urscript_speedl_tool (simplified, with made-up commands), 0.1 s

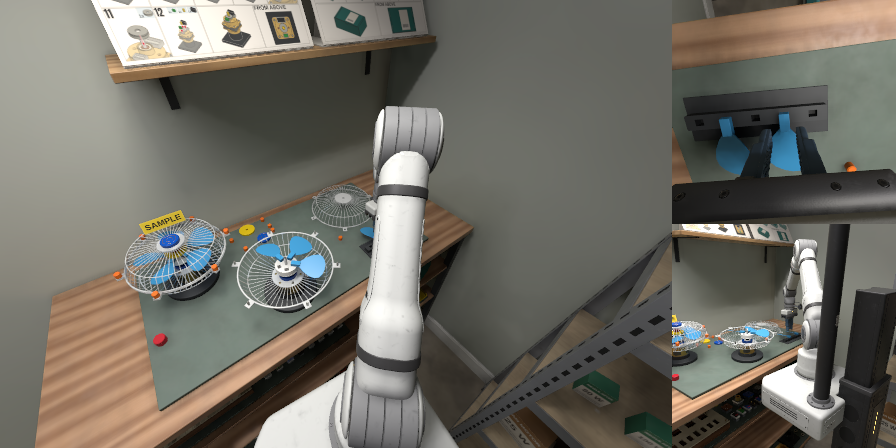R 156 617 659, 3 100 -4, -83 0 -55, 26. Base. Camera 707, 0 67 74, 100 0 0

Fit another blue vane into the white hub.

speedl(in_tool([0.000, -0.006, 0.079, 0.00, 0.00, 0.00]), a=5)
rq_move(195)
set_base([0.000, 0.000, 0.00])
